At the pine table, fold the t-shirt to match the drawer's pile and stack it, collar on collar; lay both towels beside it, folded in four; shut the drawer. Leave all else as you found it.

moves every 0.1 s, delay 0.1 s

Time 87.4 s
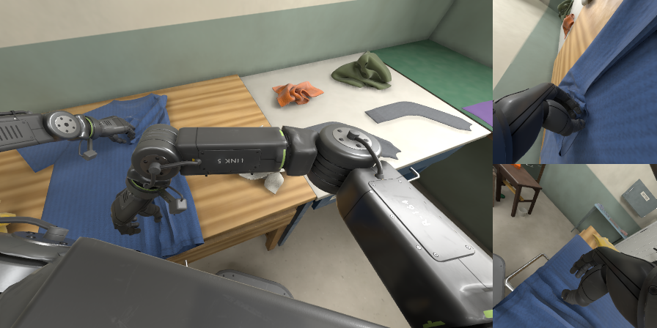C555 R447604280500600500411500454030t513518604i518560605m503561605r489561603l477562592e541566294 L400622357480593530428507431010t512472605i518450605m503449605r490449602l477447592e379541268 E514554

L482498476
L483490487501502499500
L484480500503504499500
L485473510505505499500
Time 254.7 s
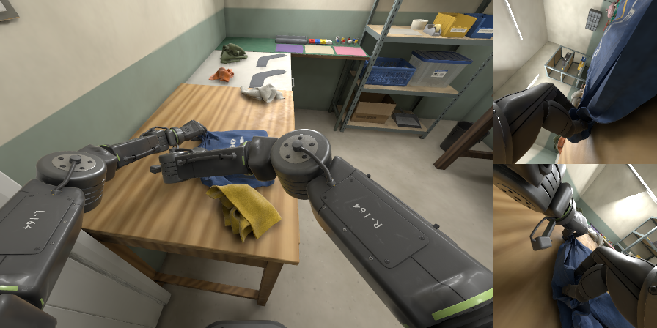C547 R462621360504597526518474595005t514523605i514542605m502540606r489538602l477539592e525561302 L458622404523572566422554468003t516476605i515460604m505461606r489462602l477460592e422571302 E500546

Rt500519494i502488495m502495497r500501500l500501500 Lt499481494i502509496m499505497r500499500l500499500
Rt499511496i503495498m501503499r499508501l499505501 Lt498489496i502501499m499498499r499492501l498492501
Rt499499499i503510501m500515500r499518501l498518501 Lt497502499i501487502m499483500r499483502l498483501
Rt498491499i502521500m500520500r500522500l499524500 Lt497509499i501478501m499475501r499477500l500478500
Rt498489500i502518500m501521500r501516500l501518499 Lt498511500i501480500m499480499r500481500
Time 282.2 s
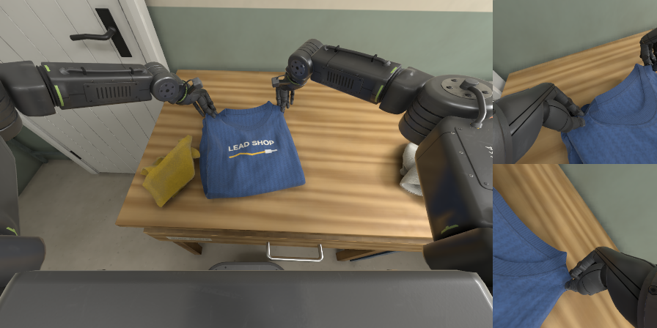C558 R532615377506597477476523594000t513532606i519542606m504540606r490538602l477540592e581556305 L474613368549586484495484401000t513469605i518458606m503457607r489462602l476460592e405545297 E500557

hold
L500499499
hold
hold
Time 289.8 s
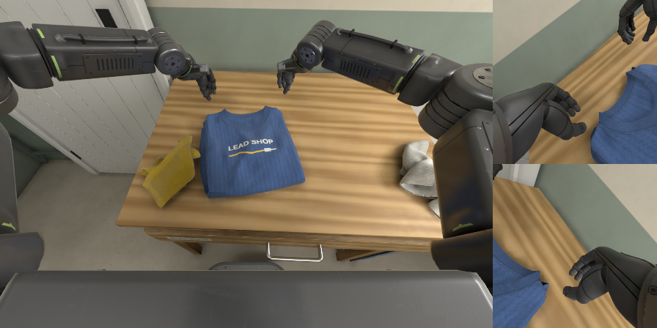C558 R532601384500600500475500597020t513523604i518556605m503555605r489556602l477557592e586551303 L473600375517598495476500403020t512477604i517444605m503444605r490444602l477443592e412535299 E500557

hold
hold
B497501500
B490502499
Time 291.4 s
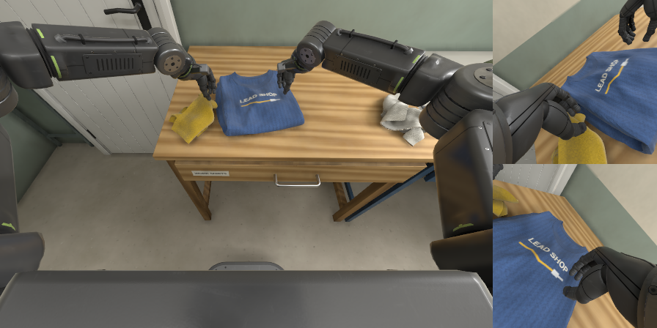C558 R532600384500600500475500597020t513523604i518556605m503555605r489556602l477557592e586551303 L473599375517598496476500403020t512477604i517444605m503444605r490444602l477443592e412535300 E500557

B454511497
B462509498
B472506498
B482504498
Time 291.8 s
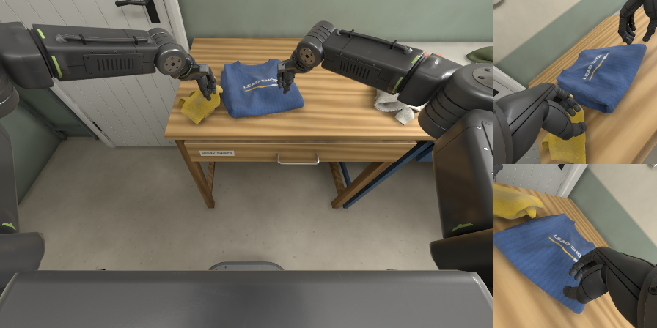C558 R532600384500600500475500597020t513523604i518556605m503555605r489556602l477558592e586551304 L473599376517598496476500403020t512477604i517444605m503444605r490444602l477443592e412535301 E500557

hold
hold
hold
hold
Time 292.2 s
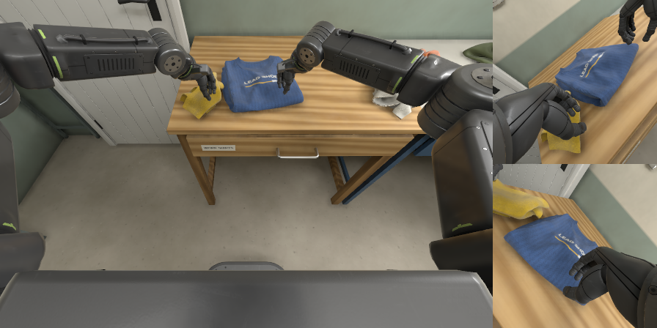C558 R532601384500600500475500597020t513523604i518556605m503555605r489556602l477557592e586551304 L473600376517598496476500403020t512477604i517444605m503444605r490444602l477443592e412535300 E500557

hold
hold
hold
hold
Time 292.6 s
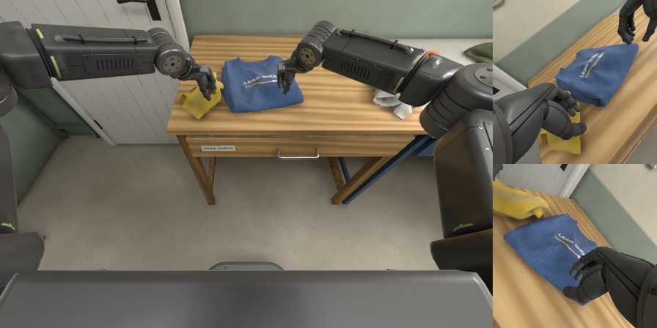C558 R532600384500600500475500597020t513523604i518556605m503555605r489556602l477558592e586551303 L473599375517598496476500403020t512477604i517444605m503444605r490444602l477443592e412535300 E500557

hold
Rt510505500i500509501m500503501
Rt531519494i501527500m500513503r499510502l499503500
Rt541534482i503548490m500541501r498532500l495515498
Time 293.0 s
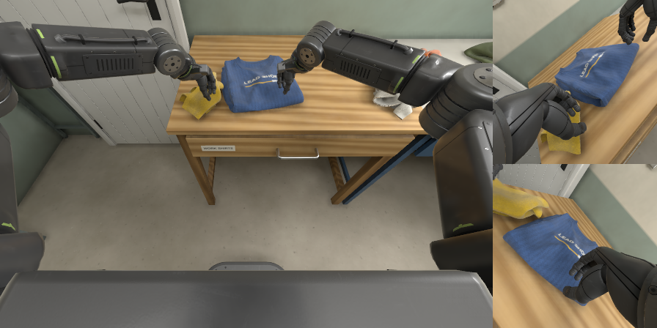C558 R532601384500600500475500597020t515524605i518557605m503556605r489556602l477557592e586551303 L473600375517598496476500403020t512477604i517444605m503444605r490444602l477443592e412535299 E500557

Rt532546469i504552478m500562487r497553489l492528493
Rt505549463i503536479m501553482r497551481l492535486
Ri502518485r498531483l494528485
Rt491516487m500510492l498516489
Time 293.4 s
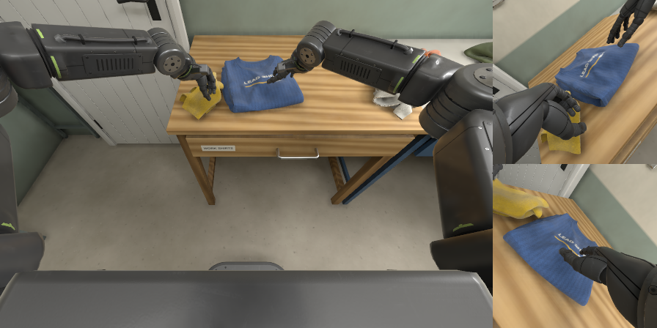C558 R532601384500600500475500597032t559570576i522613589m503615598r486606595l469584586e586551303 L473600375517598496476500403020t512477604i517444605m503444605r490444602l477443592e412535299 E500557

Rt496504497i500496502m500501499
Rt501499500i498478511m500486508r501494504l500499500
Rt501498503i498460509m500465510r502475510l502487507
Ri498459500m500455503r503459506l504471507
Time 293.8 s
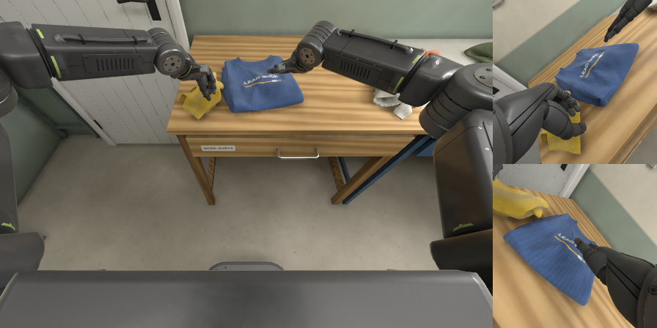C558 R532601384500600500475500597017t550586563i522611589m504621594r485616587l467599576e586551303 L473600375517598496476500403020t512477604i517444605m503444605r490444602l477443592e412535299 E500557

Rt503497502i499472495m500465496r502461499l505465500
Rt502497502r502473493l504472494
Ri500495498m500493497r501488495l502486494
Rt502498501m500496497
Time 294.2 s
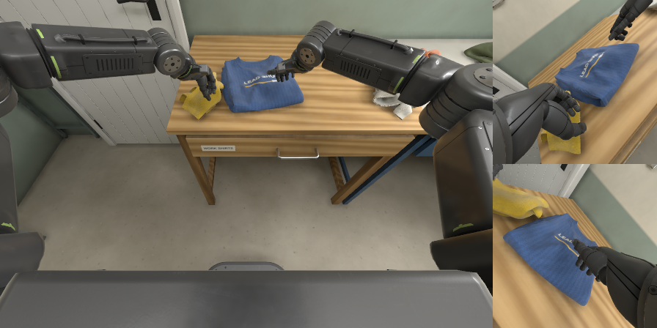C558 R532601384500600500475500597000t552583566i520569589m504575596r488571591l473563579e586551303 L473600375517598496476500403020t512477604i517444605m503444605r490444602l477443592e412535299 E500557

Ri500499499l499498501
Rl499498501
Rl499497500
Rl500497499
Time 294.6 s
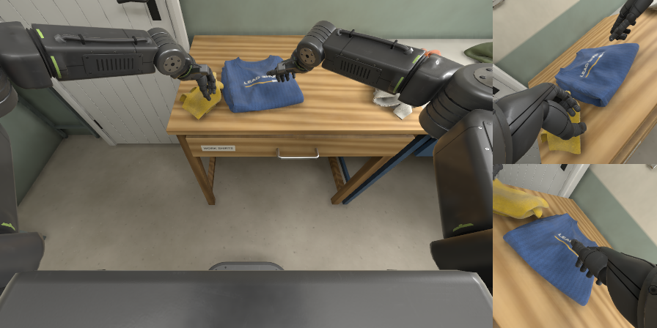C558 R532601384500600500475500597000t554581567i520567588m504571593r489566589l473557578e586551303 L473600375517598496476500403020t512477604i517444605m503444605r490444602l477443592e412535299 E500557

Rl500497499
Rl500497500
hold
Rl500497500
hold
Rl500497499
Rl500497499
hold
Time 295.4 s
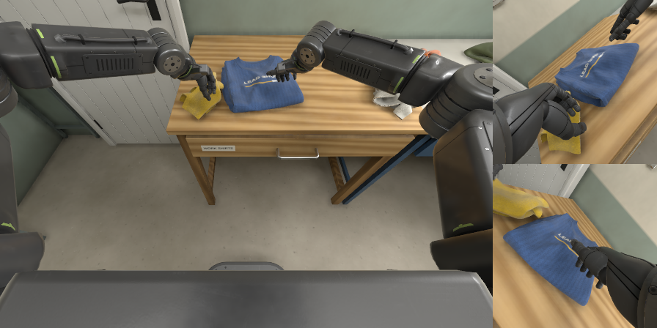C558 R532601384500600500475500597000t554581567i520567588m504571593r489566589l473550577e586551303 L473600375517598496476500403020t512477604i517444605m503444605r490444602l477443592e412535299 E500557

Rl500498500
Rl500498500
Rl500498500
R502500492502501500500l501498499
R507504479507502501500l501498499
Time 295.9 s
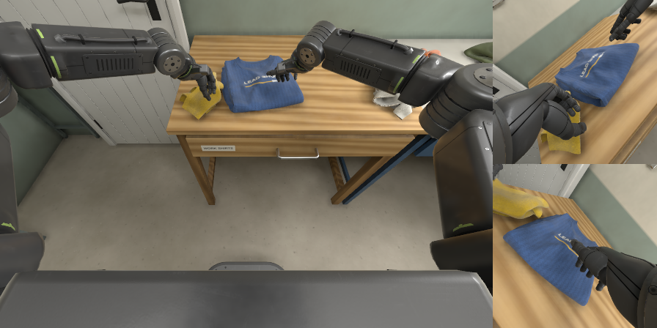C558 R532601384500600500475500597000t554581567i520567588m504571593r489566589l473547576e586551303 L473600375517598496476500403020t512477604i517444605m503444605r490444602l477443592e412535299 E500557

R511507466511503502500l501498499
R513509457514504503500l500498500
R513510454514504503500l500498500
R513510453514504504500l501498500
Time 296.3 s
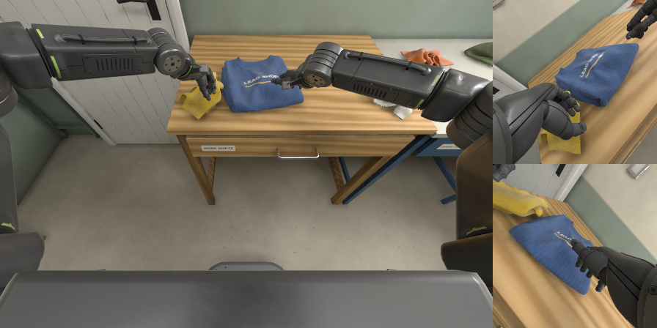C558 R535603374499599513479487597000t554581567i520567588m504571593r489566589l474544576e596552297 L473599375517598496476500403020t512477604i517444605m503444605r490444602l477443592e411535299 E500557

R512510454514504504500l501498499
R513510454515504503500l501498499e531516469
R512511455515504503500l501498499
R512514458515504503500l501498499
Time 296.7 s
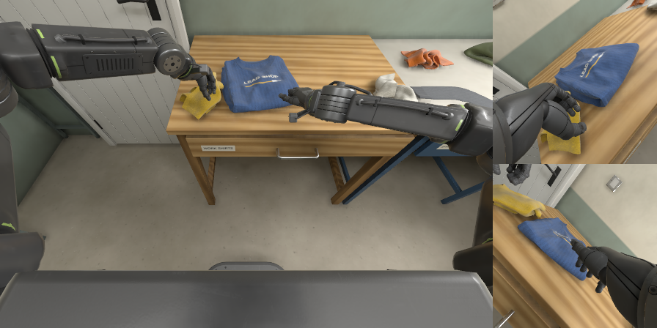C558 R539606362496596527483473595000t554581567i520567588m504571593r489566589l475542575e608558287 L473600375517598496476500403020t512477604i517444605m503444605r490444602l477443592e412535300 E500557

R511519465515504503500l501498499
R510524474516505502500l500498499
R509530482517505502500l500498499
R508535489518505502500l501498499
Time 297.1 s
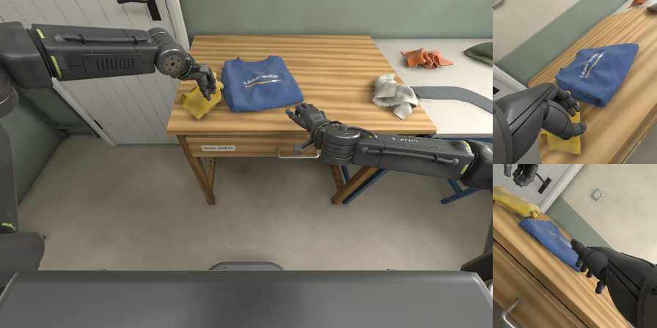C558 R543612350495589546490454588000t554581567i520567588m504571593r489566589l476539574e614565278 L473599375517598496476500403020t512477604i517444605m503444605r490444602l477443592e411535300 E500557

R507538493519506501500l501498499e493535493
R507540496520506501500l501498499e489534497
R506540497519506501500l500498499
R505539497518505501500l500498499
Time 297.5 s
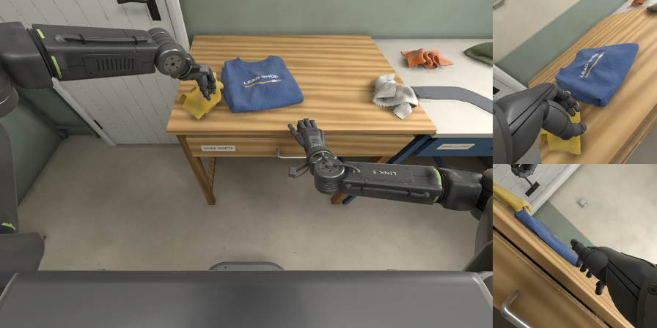C558 R546625349498577564497436577000t554581567i520567588m504571593r489566589l477537572e613576275 L473600375517598496476500403020t512477604i517444605m503444605r490444602l477443592e412535300 E500557

R504537497516504501500l500498499e483537494
R502535498513503501500l500498499e484536491
R501532498510502500500l500498499e484534489
R501530499508501500500l500498499e485530489
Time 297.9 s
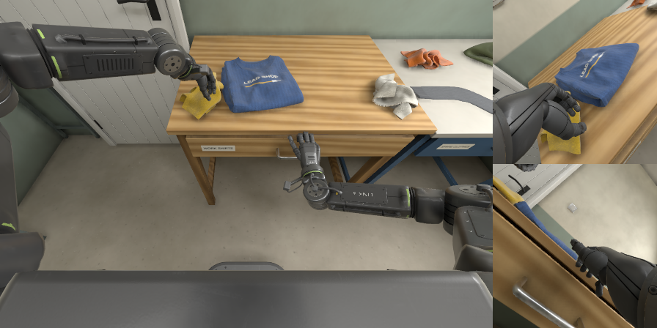C558 R547637348500565576501424565000t554581567i520567588m504571593r489566589l477535571e608588273 L473600375517598496476500403020t512477604i517444605m503444605r490444602l477443592e412535300 E500557

R501529500507500500500l500498499e485528489
R500528500506500500500l500498499e485526489
R500524500504500500500l500498499e486522491
Rl500498499
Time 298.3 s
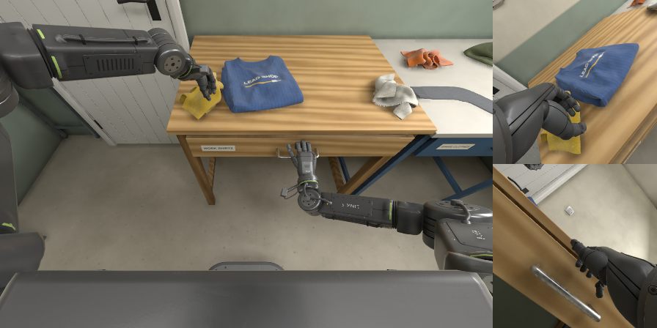C558 R548646349501558581501419558000t554581567i520567588m504571593r489566589l477532570e603597269 L473600375517598496476500403020t512477604i517444605m503444605r490444602l477443592e412535300 E500557

Rl500498498
hold
R500500499l500498498
hold
R500500499l501498499
R500506500l501498499
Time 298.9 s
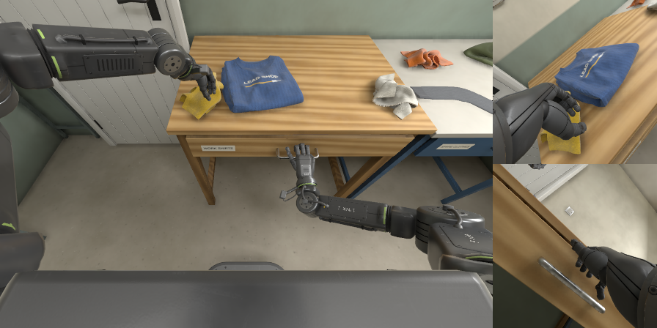C558 R548649349501558582501418558000t554581567i520567588m504571593r489566589l477529567e601601268 L473600375517598496476500403020t512477604i517444605m503444605r490444602l477443592e412535300 E500557

R500512501l501498499
R500518502l501498498
R499520502
R500518501l501499498
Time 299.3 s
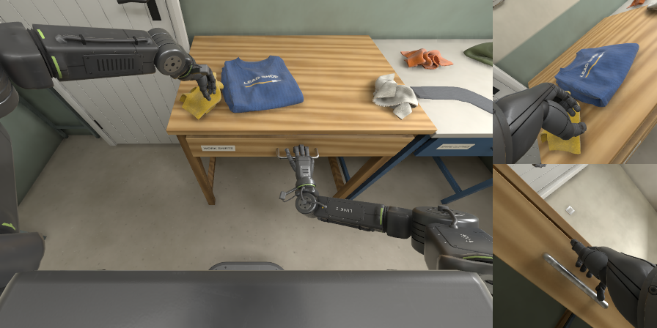C558 R548653350501557582501418557000t554581567i520567588m504571593r489566589l478527566e599602268 L473600375517598496476500403020t512477604i517444605m503444605r490444602l477443592e412535300 E500557

R499514499
R500510499
R500509499l501500500
R500509499
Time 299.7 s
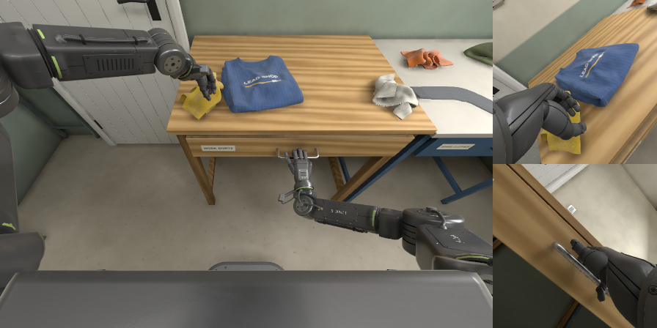C558 R548658350501557582501418557000t554581567i520568588m504571593r489567589l479526564e596605268 L473600375517598496476500403020t512477604i517444605m503444605r490444602l477443592e412535300 E500557

R500509498
R500506498
Rl501500500
hold
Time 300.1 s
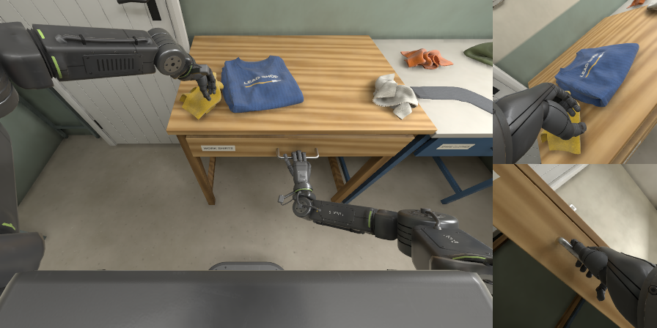C558 R548661350501557582501418557000t554581566i520568588m504571593r489566589l480526564e595606268 L473600375517598496476500403020t512477604i517444605m503444605r490444602l477443592e412535300 E500557

hold
R500501496
R500501492
R500501488e502504491
R500501484e503506487
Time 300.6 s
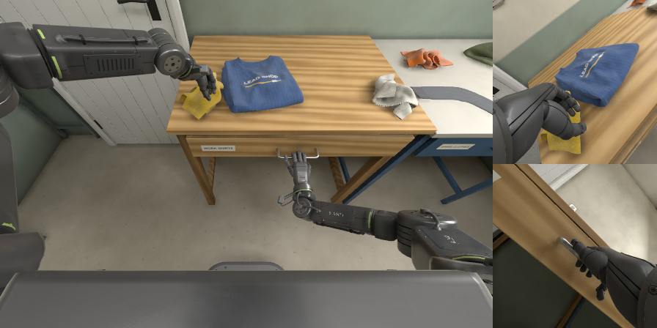C558 R548661349501558582501418558000t553581566i520568588m504571593r489568589l481526564e595606268 L473600375517598496476500403020t512477604i517444605m503444605r490444602l477443592e412535300 E500557

R500500475e506507480
R500500465e508508474
R500500459e508509470
R500500457e507509468
